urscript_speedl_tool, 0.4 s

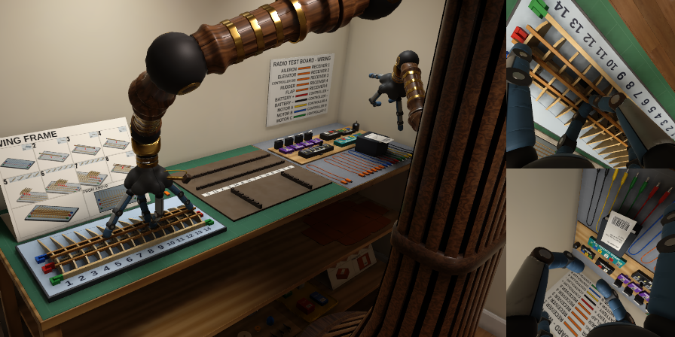R 609 475 1873, -1 77 64, -94 22 -27, 37, tips 0 -29 163, 146 0 157, 0 28 163, -146 0 158. L -263 664 1093, 2 100 -2, 66 -2 -75, 0, tips 0 9 177, 133 0 168, 0 -10 178, -133 0 168. Base. Camera 1483, 2 40 92, 100 -5 0

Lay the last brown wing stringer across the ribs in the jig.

speedl(in_tool([0.000, 0.000, 0.000, 0.00, 0.00, 0.00]), a=5) # right
rq_move(206) # right
set_thumb([0.000, 0.000, 0.000]) # right
set_index([0.000, 0.000, 0.000]) # right
set_middle([0.000, 0.000, 0.000]) # right
set_ring([0.000, 0.000, 0.000]) # right
speedl(in_tool([0.000, -0.004, 0.006, 0.00, 0.00, 0.00]), a=5) # left
rq_move(255) # left
set_thumb([0.000, 0.000, 0.000]) # left
set_index([0.000, 0.000, 0.000]) # left
set_middle([0.000, 0.000, 0.000]) # left
set_ring([0.000, 0.000, 0.000]) # left
set_base([0.000, 0.000, 0.000])
